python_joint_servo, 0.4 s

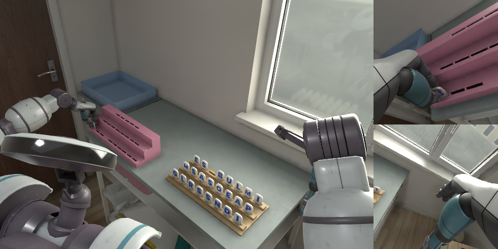R joints 110 107 -20 119 95 -108 42, 379 -579 1247, 1 0 -100, 87 -50 1, 119, tips 21 -14 152, 30 130 154, 6 130 155. L joints 104 73 -61 87 81 -55 3, 833 563 886, 10 -2 -99, -98 15 -10, 0, tips 21 -47 153, 24 -71 155, 9 -56 78. Torso joints 280. Camera -183 -473 1738, 77 34 -53, 41 -91 1
right.servo_j([1.923, 1.873, -0.350, 2.074, 1.664, -1.883, 0.742])
right.gripper.move(0.119)
right.move_thumb(0.021, -0.014, 0.152)
right.move_index(0.030, 0.130, 0.154)
right.move_middle(0.006, 0.130, 0.155)
left.servo_j([1.821, 1.274, -1.063, 1.515, 1.412, -0.956, 0.059])
left.gripper.move(0.000)
left.move_thumb(0.021, -0.047, 0.153)
left.move_index(0.024, -0.071, 0.155)
left.move_middle(0.009, -0.056, 0.078)
torso.move(0.280)

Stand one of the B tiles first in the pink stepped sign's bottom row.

left.gripper.move(0.005)
left.move_thumb(0.021, -0.040, 0.153)
left.move_index(0.023, -0.077, 0.155)
left.move_middle(0.009, -0.054, 0.082)
